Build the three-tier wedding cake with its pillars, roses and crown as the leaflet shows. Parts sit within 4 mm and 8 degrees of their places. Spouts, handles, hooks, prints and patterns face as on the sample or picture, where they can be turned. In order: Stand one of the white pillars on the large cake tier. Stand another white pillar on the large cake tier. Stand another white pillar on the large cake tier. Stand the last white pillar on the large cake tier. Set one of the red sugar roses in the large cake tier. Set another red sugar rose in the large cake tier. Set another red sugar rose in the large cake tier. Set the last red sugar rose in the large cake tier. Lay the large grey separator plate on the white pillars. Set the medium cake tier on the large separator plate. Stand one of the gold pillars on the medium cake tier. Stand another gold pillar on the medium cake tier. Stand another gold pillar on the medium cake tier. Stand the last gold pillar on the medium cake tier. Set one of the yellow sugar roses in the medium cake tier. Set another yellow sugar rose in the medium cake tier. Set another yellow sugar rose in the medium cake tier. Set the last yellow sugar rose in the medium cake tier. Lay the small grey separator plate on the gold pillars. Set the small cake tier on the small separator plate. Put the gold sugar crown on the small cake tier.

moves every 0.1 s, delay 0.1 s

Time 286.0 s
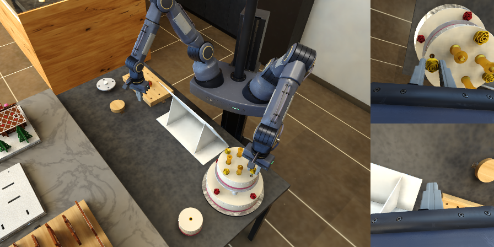C549 R445764519500600500411500546000e480644554 L572751397500600500423500563025e607654456

L499509500
L500514500
L501516501
L501515501
L501513501
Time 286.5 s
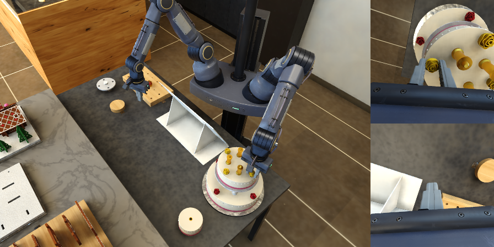C549 R445764519500600500411500546000e480644553 L571757397500600500423500563025e606656454

L501508501
hold
hold
L500501501500500500511
L500500501500500500514
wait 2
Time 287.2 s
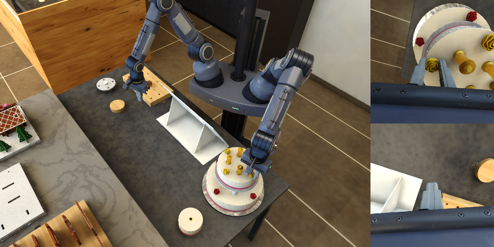C549 R445764519500600500411500546000e480644553 L571759397500600500423500563025e606657453

hold
R500499502500500500540 L501498501
R496500507500500500540 L501492501
R489501514500500500540 L501486501
R479502525500501500540 L502477501
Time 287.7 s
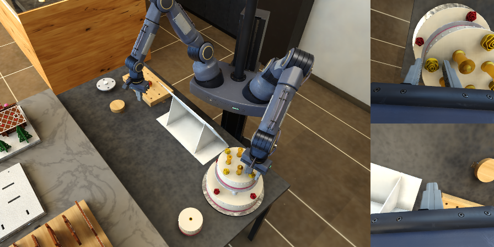C549 R444764520500600500411500546000e480644554 L571758397500600500423500563039e606656453

R471504534500501500540 L505470503
R466505540500501500530 L514467507
R464505541 L525468512
R465506541500501501500 L536473517
R465507541500502501500 L541478520
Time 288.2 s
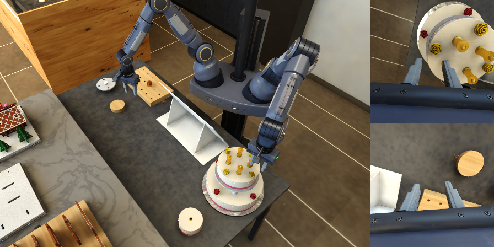C549 R429766538501600500412501547046e475647559 L577743400500600500423500563039e612649461

R465507542 L544483521
R464507542 L544487521
R464509541500501500500 L543490520
R465510541 L540492518
R465510541500501501500 L531495514
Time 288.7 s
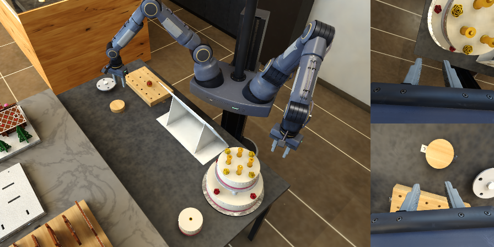C549 R410770560501600500413501549046e465656565 L599735409500600500423500563039e627641474

R465510540500502501500 L519497510
R465513540 L509499505
R465515541
R467516539500501501500
R467519538
